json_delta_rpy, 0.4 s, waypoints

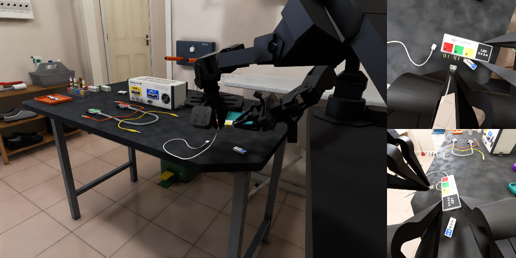R 380 -78 90, 84 -5 -54, 7 -98 19, 27. L 428 -26 89, -3 -45 -89, -100 -4 6, 9. Camera 239 589 339, 37 -85 -38, -92 -40 2

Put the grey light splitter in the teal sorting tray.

{"right": {"position": {"x": 0.8, "y": 1.1, "z": 2.1}, "rotation": {"roll": 0.0, "pitch": -0.2, "yaw": -0.1}, "grip": 0.26}, "left": {"rotation": {"roll": 0.1, "pitch": 0.0, "yaw": 0.0}, "grip": 0.00}}
